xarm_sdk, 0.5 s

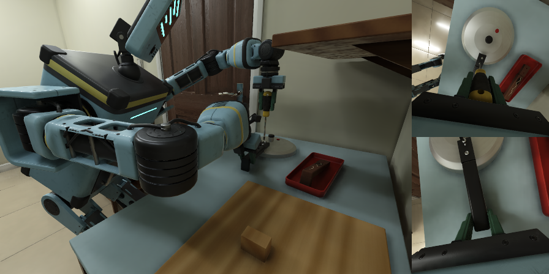R 538 63 41, 20 42 -88, 90 -44 0, 32. L 603 201 208, -1 -1 -100, 94 -33 -1, 33. Base. Camera 529 -571 349, -22 92 -33, 98 22 -3
right.set_servo_cartesian([537.7, 62.6, 41.0, -179.8, -28.1, 64.1])
right.set_gripper_position(244)
left.set_servo_cartesian([603.2, 200.5, 208.3, -179.7, 0.6, 70.8])
left.set_gripper_position(253)
base.move(0.0, 0.0, 0.0)

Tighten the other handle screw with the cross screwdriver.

right.set_servo_cartesian([537.6, 62.6, 41.0, -179.9, -28.1, 64.1])
right.set_gripper_position(0)
left.set_servo_cartesian([609.1, 219.9, 208.5, -179.6, 0.2, 104.5])
left.set_gripper_position(0)
base.move(0.1, 0.1, 0.0)
